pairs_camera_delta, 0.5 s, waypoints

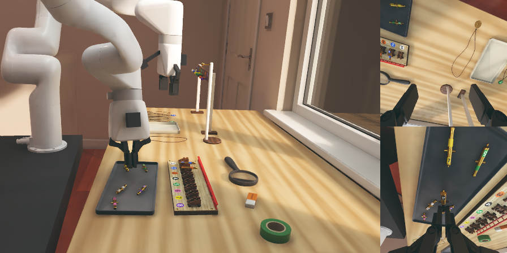R -154 83 850, 5 100 3, 91 -6 41, 5. L -74 -128 1106, -6 96 27, -42 -27 87, 89. Camera 392, 5 -96 -27

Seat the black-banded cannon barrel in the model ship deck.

R: position x=+109 y=+1 z=+17 rotation rx=+1.9 ry=-34.0 rz=-10.0 grip=-5 | L: position x=+0 y=+0 z=+0
